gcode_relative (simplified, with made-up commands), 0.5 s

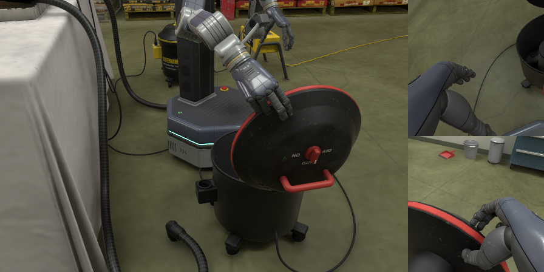R 646 -570 656, 34 42 -84, 83 -56 5, 41, tips 15 16 125, 24 72 126, 6 72 125, -10 40 66, -21 39 59. L 306 2 617, -7 -14 -99, -100 -1 7, 96, tips 15 12 123, 21 -106 124, 4 -106 125, -13 -107 122, -28 -104 102. Camera 963 -1219 1015, -55 65 -52, 77 64 -1

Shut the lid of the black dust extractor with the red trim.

T1 G91 G1 X-11.6 Y6.9 Z2.6 A-1.5 B-1.8 C0.1 S36.2
T1 M100 (thumb) -0.7 3.0 -0.6
T2 G91 G1 X-0.8 Y-0.2 Z0.1 A0.0 B-0.1 C-0.2 S96.0
